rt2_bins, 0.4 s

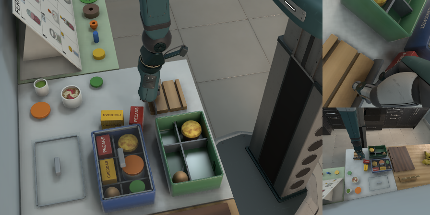R 432 -87 41, -7 -58 -81, 43 72 -55, 0, tips 49 48 118, 21 45 120, 6 38 69. Camera 725 746 1076, -24 -57 -78, -93 38 0

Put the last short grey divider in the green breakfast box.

0 127 128 126 128 128 128 255 128 128 128 128 128 128 128 128 128
